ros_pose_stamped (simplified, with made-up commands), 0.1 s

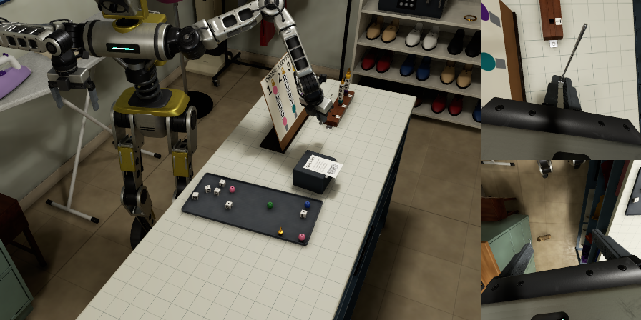R 356 -69 332, 0 0 -100, 0 100 0, 110. L 20 682 119, -38 25 -89, 55 84 0, 11. Base. Camera 1460 680 1113, -75 -16 -64, -18 98 -4
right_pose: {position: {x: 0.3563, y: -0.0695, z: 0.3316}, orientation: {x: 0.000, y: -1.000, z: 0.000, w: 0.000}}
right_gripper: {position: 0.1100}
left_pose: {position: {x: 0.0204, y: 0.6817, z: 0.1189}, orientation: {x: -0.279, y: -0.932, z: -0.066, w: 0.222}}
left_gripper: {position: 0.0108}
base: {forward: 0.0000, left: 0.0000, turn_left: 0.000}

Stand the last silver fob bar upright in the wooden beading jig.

right_pose: {position: {x: 0.3564, y: -0.0696, z: 0.3321}, orientation: {x: 0.000, y: -1.000, z: 0.000, w: 0.000}}
left_pose: {position: {x: -0.0210, y: 0.7034, z: 0.1080}, orientation: {x: -0.237, y: -0.924, z: -0.075, w: 0.291}}
left_gripper: {position: 0.0000}
